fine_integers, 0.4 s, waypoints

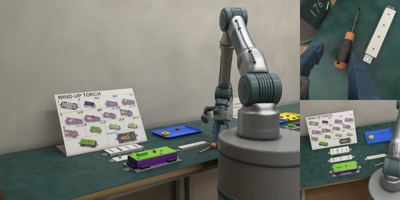R 325 -137 818, -18 43 -89, 98 6 -17, 68. Base. Camera -553 1026 1245, 76 -64 -15, -65 -76 -2
32487,-13688,81848,-18772,-19204,-2608,6823,0,0,0

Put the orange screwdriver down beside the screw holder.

32685,-13673,81964,-18780,-19224,-2605,6823,7,-14,-1
